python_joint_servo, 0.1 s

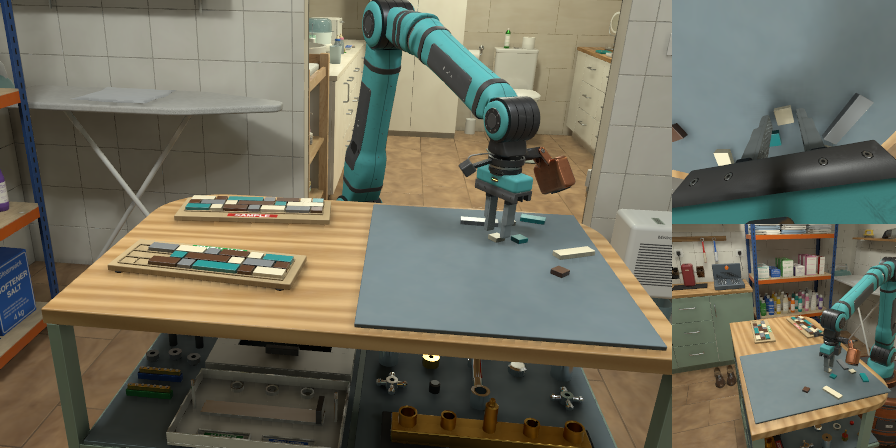R joints -7 9 100 0 71 -97, 729 86 34, 0 0 -100, -97 -25 0, 36. Camera 1756 -537 492, -90 25 -37, 26 97 2
arm.servo_j([-0.128, 0.158, 1.750, -0.002, 1.231, -1.694])
arm.gripper.move(0.036)

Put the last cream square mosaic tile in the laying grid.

arm.servo_j([-0.130, 0.161, 1.762, -0.003, 1.215, -1.693])
